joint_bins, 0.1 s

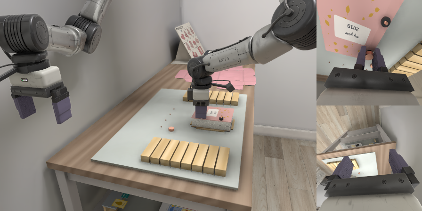R joints 35 15 -25 76 26 -103 20, 580 -222 1005, 0 0 -100, 0 -100 0, 94. L joints 48 14 -131 108 30 -68 -138, 157 52 838, 0 0 -100, 99 16 0, 20. Torso joints 641. Base. Camera 949 199 1224, -85 -34 -40, -34 94 -6

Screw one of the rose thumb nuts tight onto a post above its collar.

128 128 128 128 128 128 128 255 132 124 122 128 130 131 111 40 128 128 128 128
